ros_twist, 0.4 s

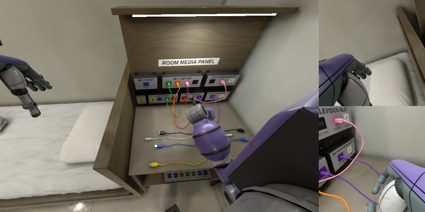R 384 -443 886, 50 -22 -84, -37 -93 2, 8, tips 18 30 106, 18 63 108, 6 44 74, -10 40 66. L 468 153 1187, 0 0 -100, -100 0 0, 96, tips 15 12 123, 21 -106 124, 4 -106 125, -13 -107 122. Base. Head -27 46. Camera 130 -36 1376, 62 -31 -72, -45 -89 0

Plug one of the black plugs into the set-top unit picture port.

right_twist: {linear: {x: -0.012, y: 0.004, z: 0.002}, angular: {x: 0.00, y: 0.00, z: 0.00}}
right_gripper: {position: 0.008}
right_thumb: {thumb_x: 0.000, thumb_y: 0.000, thumb_z: 0.000}
right_index: {index_x: 0.000, index_y: 0.000, index_z: 0.000}
right_middle: {middle_x: 0.000, middle_y: 0.000, middle_z: 0.000}
right_ring: {ring_x: 0.000, ring_y: 0.000, ring_z: 0.000}
left_twist: {linear: {x: 0.000, y: 0.000, z: 0.000}, angular: {x: 0.00, y: 0.00, z: 0.00}}
left_gripper: {position: 0.096}
left_thumb: {thumb_x: 0.000, thumb_y: 0.000, thumb_z: 0.000}
left_index: {index_x: 0.000, index_y: 0.000, index_z: 0.000}
left_middle: {middle_x: 0.000, middle_y: 0.000, middle_z: 0.000}
left_ring: {ring_x: 0.000, ring_y: 0.000, ring_z: 0.000}
cmd_vel: {linear: {x: 0.000, y: 0.000}, angular: {z: 0.000}}
head: {pan: 0.00, tilt: 0.00}
